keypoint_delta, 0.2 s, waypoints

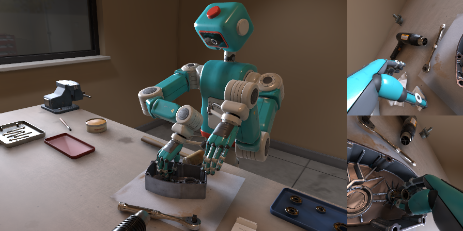R -2 396 625, 0 100 0, -74 0 -67, 14, tips 8 19 82, 14 43 83, 2 43 83, -8 36 81, -18 38 72. L 98 292 511, 0 100 0, 63 0 78, 63, tips 10 8 81, 14 -69 82, 3 -70 83, -8 -70 80, -19 -69 68. Camera 432, 1 34 94, 100 -2 0

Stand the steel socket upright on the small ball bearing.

R500505500490500490510500509t502512497i499493498m501494497l500500500 L500500500501500500501500500
